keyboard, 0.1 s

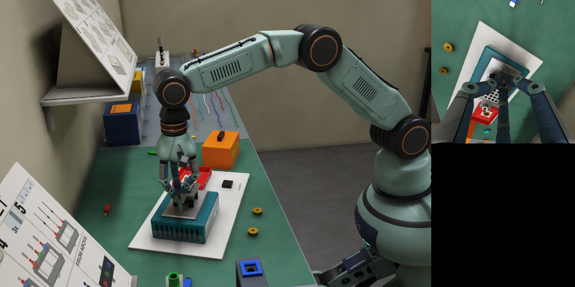R -109 521 876, 0 100 0, -97 0 23, 8, tips 0 -11 146, 12 6 146, -11 7 146. Base. Camera 1469, -2 42 91, 100 4 0

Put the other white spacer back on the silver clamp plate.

> f5 x8
